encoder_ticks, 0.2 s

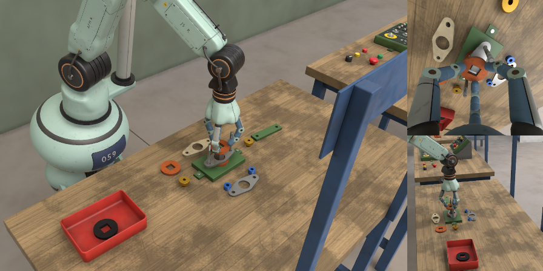R joints -12 11 107 -2 51 22, 421 89 82, 1 1 -100, 99 -15 1, 42, tips 0 -28 146, 25 14 146, -26 14 146. Torso joints 190. Base. Camera 911 -649 791, -47 63 -61, 78 62 5
1915,2172,3270,2021,2626,2297,42,0,-28,146,25,14,146,-26,14,146,190,0,0,2048

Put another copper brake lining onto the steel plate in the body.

1915,2176,3271,2019,2616,2299,27,0,-10,138,0,0,133,-2,0,133,190,0,0,2048
